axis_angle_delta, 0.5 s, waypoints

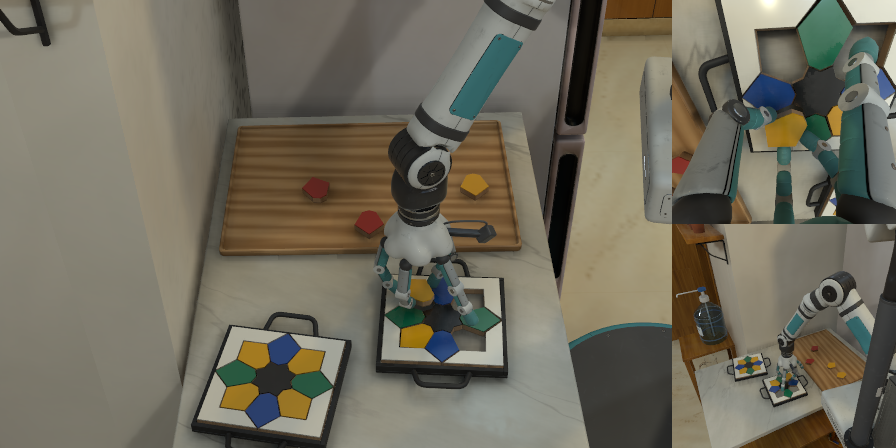R 481 265 48, 0 0 -100, 77 64 0, 39, tips 0 -27 147, 99 -32 140, 16 22 147, -16 23 147, -95 -31 142. Base. Camera 347 1320 1138, 17 -72 -67, -98 -20 -4

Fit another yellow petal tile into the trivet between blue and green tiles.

position: 0.0 0.0 -0.5; rotation: -0.26 -0.56 -0.78 0.3; gripper: 2.5; thumb: 0.0 0.6 -0.2; index: 0.4 -0.1 -0.3; middle: -0.3 -0.4 -0.2; ring: 0.4 -0.5 -0.2; little: 0.0 0.0 0.0
base: 0.0 0.0 0.0
